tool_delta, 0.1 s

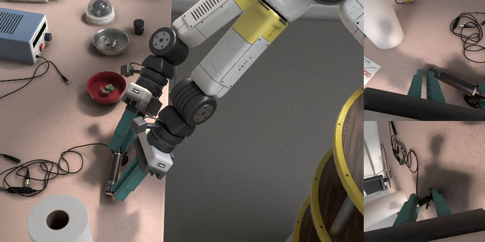R -102 965 743, -42 55 -72, 28 84 47, 35. L -88 967 624, -56 75 -34, -26 24 94, 12. Camera 996, 4 76 65, 100 -5 0

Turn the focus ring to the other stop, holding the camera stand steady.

R499505503499500500499 L492500501499499500501
